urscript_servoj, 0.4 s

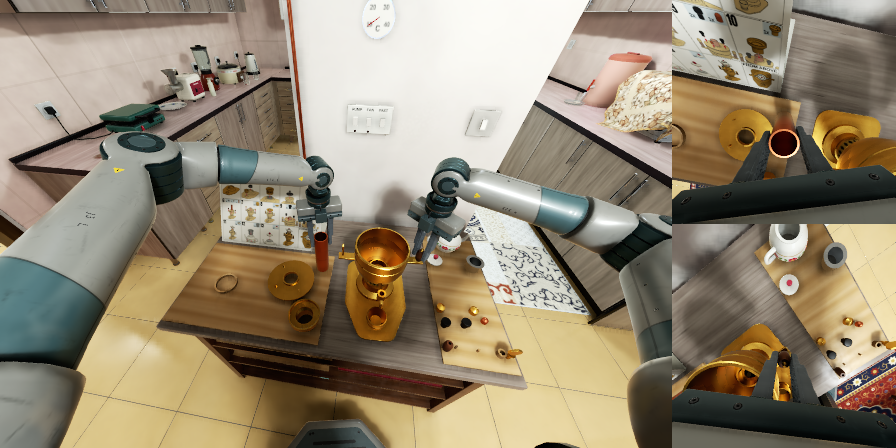R joints 74 50 -76 111 -99 95 -66, 563 -274 986, 0 0 -100, -81 -58 0, 21. L joints 95 13 -111 81 -83 71 -104, 658 24 950, 0 1 -100, 17 -99 -1, 46. Torso joints 780. Camera 140 -5 1511, 73 -3 -68, -4 -100 0
servoj([1.2973, 0.8714, -1.3287, 1.9439, -1.7258, 1.6624, -1.1456]) # right
rq_move(212) # right
servoj([1.6515, 0.2212, -1.9408, 1.4176, -1.4427, 1.2389, -1.8139]) # left
rq_move(162) # left
set_torso([0.780])

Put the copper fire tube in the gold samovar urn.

servoj([1.2967, 0.8707, -1.3285, 1.9409, -1.7243, 1.6622, -1.1480]) # right
rq_move(184) # right
servoj([1.6512, 0.2199, -1.9409, 1.4151, -1.4411, 1.2410, -1.8154]) # left
rq_move(182) # left
